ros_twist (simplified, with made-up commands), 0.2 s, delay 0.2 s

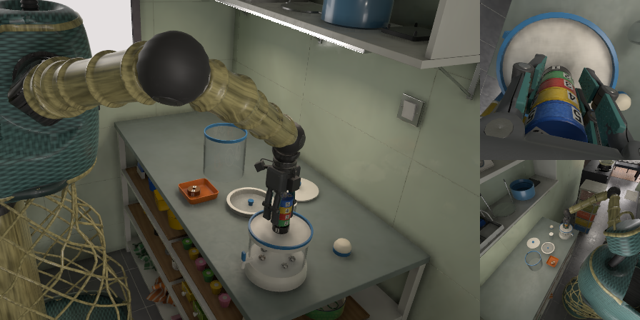R 640 -431 199, 0 0 -100, 92 40 0, 45. Base. Camera 162 -1319 884, 32 82 -47, 94 -33 7

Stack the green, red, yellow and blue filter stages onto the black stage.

twist: {linear: {x: -0.001, y: 0.000, z: -0.002}, angular: {x: 0.00, y: 0.00, z: 0.00}}
gripper: {position: 0.067}
cmd_vel: {linear: {x: 0.000, y: 0.000}, angular: {z: 0.00}}
